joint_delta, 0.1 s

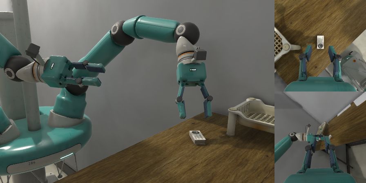R joints -28 17 131 -5 -46 34, 531 41 159, 83 56 -2, 36 -57 -74, 26. L joints 4 38 58 4 58 131, 683 239 58, 44 -33 -83, -63 -78 -2, 52. Torso joints 283. Camera 1030 -233 260, -75 61 -25, 63 78 0

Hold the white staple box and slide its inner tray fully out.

R500498508505484500500 L506493519517481509500
